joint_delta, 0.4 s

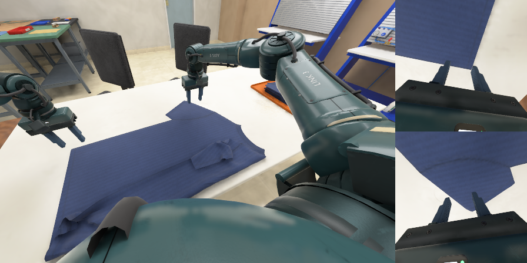R joints 102 28 -119 54 -69 74 -158, 627 -266 66, 8 0 -100, 1 100 1, 50. L joints 99 35 -108 69 -78 82 -147, 571 245 64, -2 0 -100, 0 100 0, 50. Torso joints 253. Base. Camera 102 -35 431, 62 -30 -72, -43 -90 0

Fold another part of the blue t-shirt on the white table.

R465482505457491465483500 L473485498466485468484497 B500500500
